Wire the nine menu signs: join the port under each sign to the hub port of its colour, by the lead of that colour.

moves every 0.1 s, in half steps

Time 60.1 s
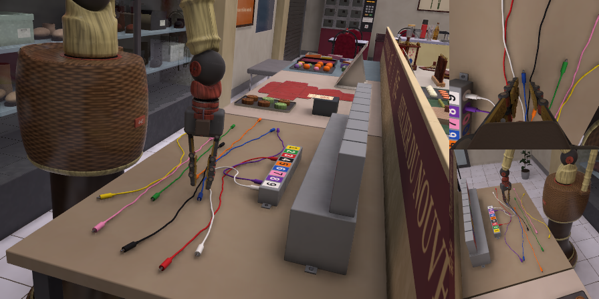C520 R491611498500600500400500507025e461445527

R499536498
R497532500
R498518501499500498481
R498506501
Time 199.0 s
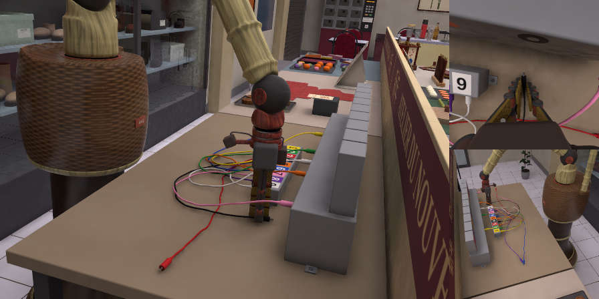C520 R527617472500600500490500400010e473469518

R498464504
R497440502
R497410502
R500388503
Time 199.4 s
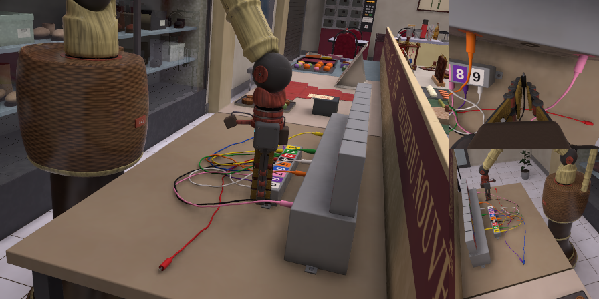C520 R526603472501600499490500400010e471460520

R498384504501502502500
R497396507501508502500
R500434510501524502500
R505474511501534502500
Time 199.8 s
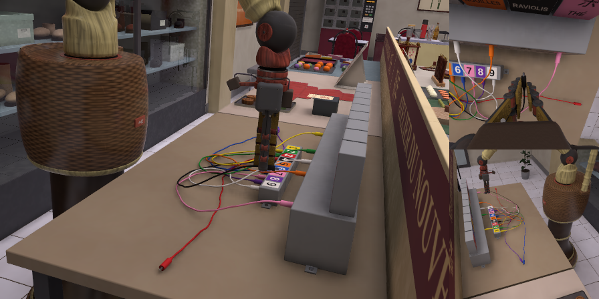C520 R526586473500600500479500402010e466447525

R522514504501528502500
R540534494500516500500
R540540491
R536530492
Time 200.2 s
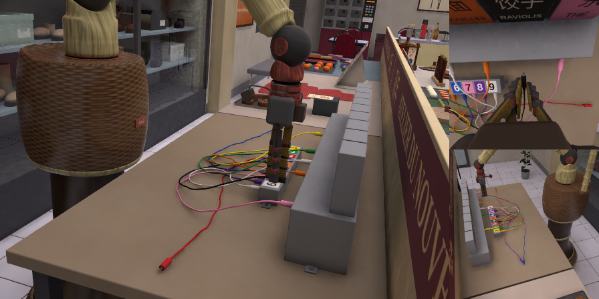C520 R534593471499600500469500405010e471455523

R522514496
R508506501
hold
R498498501
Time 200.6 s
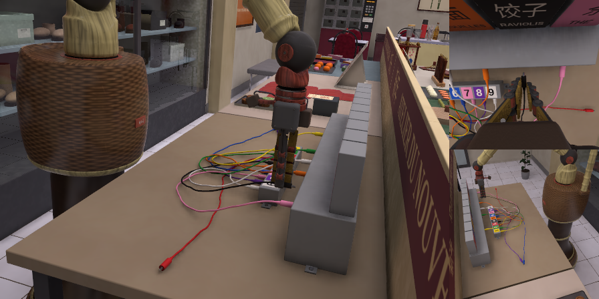C520 R536595471500600500469500405010e473458522

hold
hold
R504498502
R510496500
